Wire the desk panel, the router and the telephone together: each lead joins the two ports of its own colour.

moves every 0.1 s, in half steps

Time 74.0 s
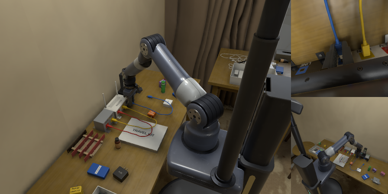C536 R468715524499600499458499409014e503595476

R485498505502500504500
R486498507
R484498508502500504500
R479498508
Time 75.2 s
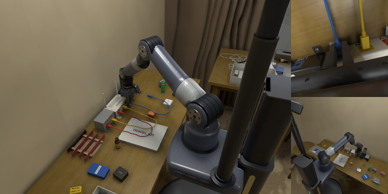C536 R464715526498600501458500409014e502597477

R506496495
hold
hold
R502498499500500500500
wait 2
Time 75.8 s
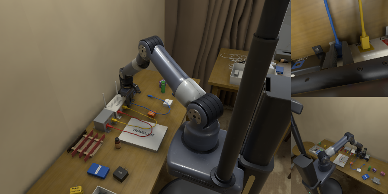C536 R464715526498600501458500409014e502597476

R504498498
R502498499
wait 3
R502498499500500500520
hold
hold
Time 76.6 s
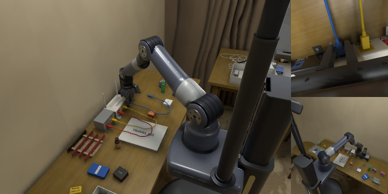C536 R464715526498600501458500409029e502597477

hold
R504496498
R507482496498500496500
R517466498497502495500
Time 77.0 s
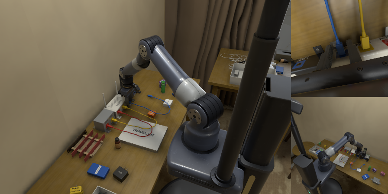C536 R464714526499600500458500409034e502596476

R535456511499506498500
R553456525500508500500
R569472539500510500500
R580490547500512500500
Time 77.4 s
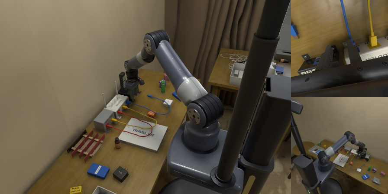C536 R473706530500600500454500411034e509590477

R583498550500512500500
R583500548500510500500
R574500543500510500500
R562500538500510500500
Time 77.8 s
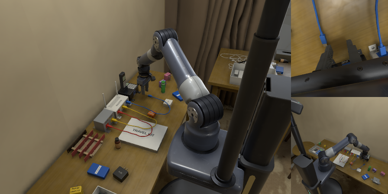C536 R493706541500600499445499416034e519591483

R545500527500508500500
R528500515
R514500506501502497500
hold
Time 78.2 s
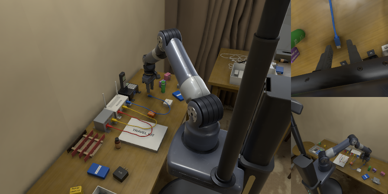C536 R499706546500600499442499418034e523592486

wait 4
R499498498
hold
hold
R500500500500502500500
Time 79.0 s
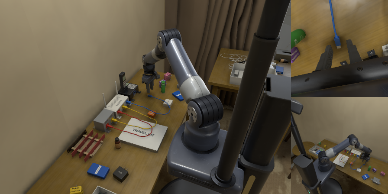C536 R499706546501600499442500418034e522592486

R501512506495508494500
R500526513489512488500
R499546512487514484500
R502558504488512486500
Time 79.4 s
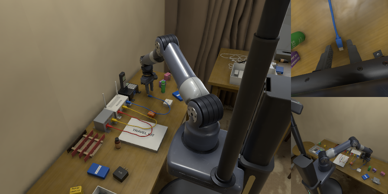C536 R499712548508599492436499423034e520602490

R504552498494508492500
R502534499
R502514499
hold
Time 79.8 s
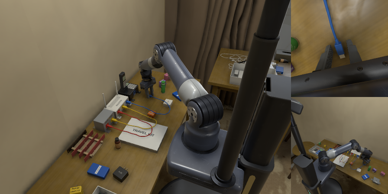C536 R499721548511599489433499426034e518611492

hold
hold
R500498500500500500466
hold
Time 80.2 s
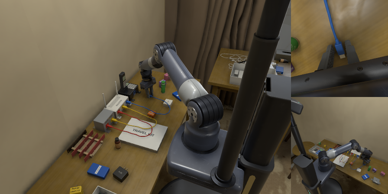C536 R499720548511599489433499426023e518611492

hold
hold
R501498497
hold
R501490497503498501500
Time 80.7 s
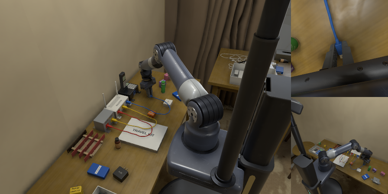C536 R499721548511599489433499426014e518611492

R499476498504494504500
R493454504505490506500
R484430508506488508500
R469424505507484510500
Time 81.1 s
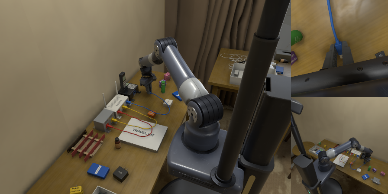C536 R498713549508599493437500422014e519602489

R455434500507482510500
R446464496505482511500
R444498490505484511500
R453530492505484511500
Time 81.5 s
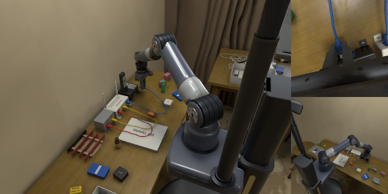C536 R486703549500600499449499414014e516597485

R470552497505482509500
R484554504503486505500
R488540504502492504500
R492520502
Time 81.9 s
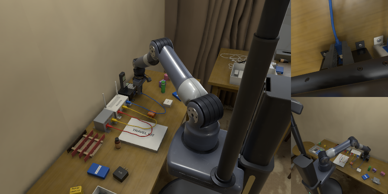C536 R481714549496600501458499409014e514604488

R496506500
R500500500
hold
hold
hold
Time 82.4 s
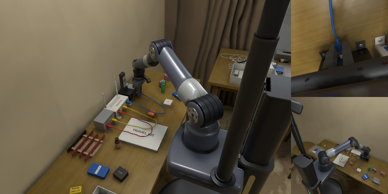C536 R480715549495600501459499409014e513605488

R494496501501500502500
R488496504
R487498505501500502500
R485498505
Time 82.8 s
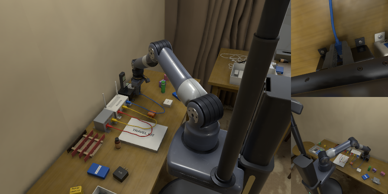C536 R478715551495600501458499409014e512606488

R481498507501500502500
R475496508502500504500
R479496506
R480496505503500505500
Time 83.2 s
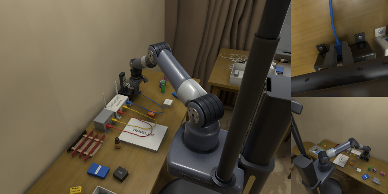C536 R476715552495600501458499409014e511609488

R484498504
hold
hold
R482496505
R480496505
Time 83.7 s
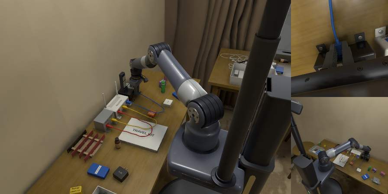C536 R476715552495600501458499409014e511610488

hold
hold
R493498499502500504500
R504498496501500502500
R505498493
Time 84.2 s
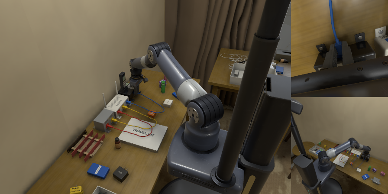C536 R476715552495600501458499409014e511609488

hold
hold
R501498497500500500500
hold
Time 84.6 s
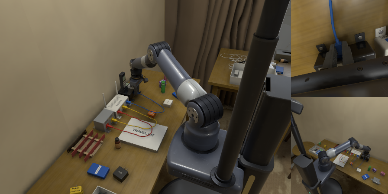C536 R476715552495600502458499409014e511608488

hold
hold
R502498499
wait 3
R502498499500500500520
